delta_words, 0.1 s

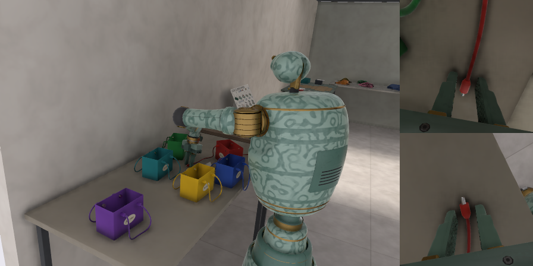R 406 673 1752, 12 99 10, 70 -1 -72, 26. L -19 674 1502, -11 99 -12, 73 0 -68, 26. Base. Camera 688, 2 31 95, 100 -6 0

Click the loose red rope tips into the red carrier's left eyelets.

R down 6 near 1 tipaway 0 L down 5 away 1 tipaway 0
